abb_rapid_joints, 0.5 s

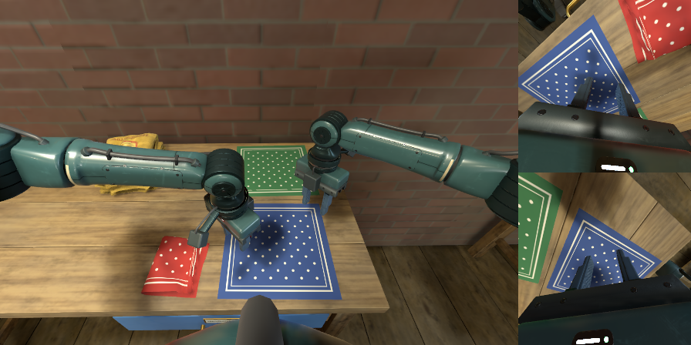R joints 76 30 -85 83 82 -90 -82, 496 -140 908, -9 -1 -100, -71 -70 7, 43. L joints 85 26 -101 110 77 -78 41, 399 51 911, 9 -1 -100, 71 70 5, 43. Torso joints 426. Base. Head 0 42. Camera 113 0 1361, 74 0 -67, 0 -100 0
T_ROB_R: MoveAbsJ [75.9,30.0,-84.7,83.5,82.0,-90.4,-81.5], vmax, fine, tool0;
T_ROB_R: g_MoveTo 42.9;
T_ROB_L: MoveAbsJ [85.3,25.8,-100.5,109.9,76.5,-78.5,40.8], vmax, fine, tool0;
T_ROB_L: g_MoveTo 42.8;
Set_torso [426.4];
Set_base [0.0,0.0,0.0];
Set_head [0.1,42.0];

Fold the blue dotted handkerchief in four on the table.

T_ROB_R: MoveAbsJ [76.1,29.9,-85.0,79.5,80.6,-88.1,-67.8], vmax, fine, tool0;
T_ROB_R: g_MoveTo 42.4;
T_ROB_L: MoveAbsJ [85.4,25.2,-100.0,96.0,81.7,-76.8,9.4], vmax, fine, tool0;
T_ROB_L: g_MoveTo 42.2;
Set_torso [428.1];
Set_base [0.0,0.3,0.0];
Set_head [0.1,42.2];
